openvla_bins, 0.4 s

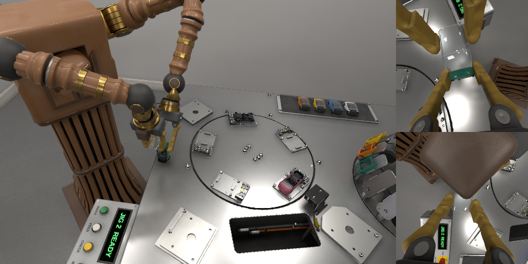R -135 36 800, 3 56 83, 96 22 -18, 35. L -120 45 871, -20 97 13, -96 -22 18, 42. Camera 726, 3 -71 -70

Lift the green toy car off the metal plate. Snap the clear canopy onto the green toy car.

128 128 128 128 128 128 74 136 119 142 128 128 129 100
